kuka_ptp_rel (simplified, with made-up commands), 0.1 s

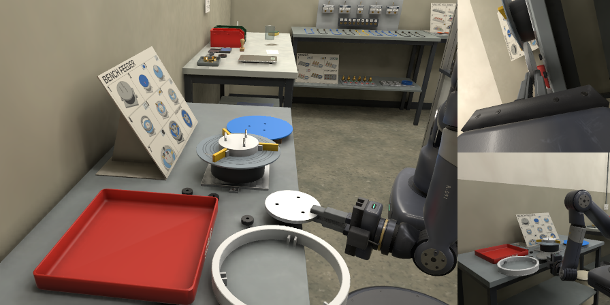R joints -84 61 107 -90 90 -102, 320 321 30, 99 -11 1, 1 0 -100, 8. Torso joints 455. Camera 216 1001 479, 37 -83 -42, -91 -42 1

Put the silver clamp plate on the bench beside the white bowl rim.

PTP_REL {A1 -0.01, A2 1.07, A3 -0.52, A4 0.01, A5 0.01, A6 0.56}
GRIP(0.1)
